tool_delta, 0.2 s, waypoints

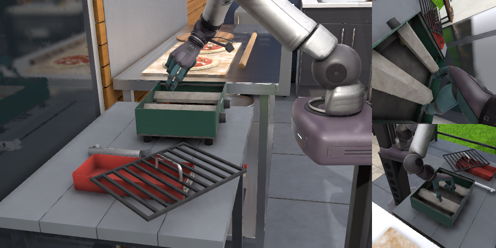R -47 387 1350, -45 86 23, -39 4 -92, 72, tips 15 4 125, 23 91 126, 7 90 125, -10 40 66, -21 39 59. Base. Camera 1345, -1 37 93, 100 4 0

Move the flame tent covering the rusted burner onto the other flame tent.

R534480486484502482501t500500500i500500500m500500500r500500499l500500500 B500500500
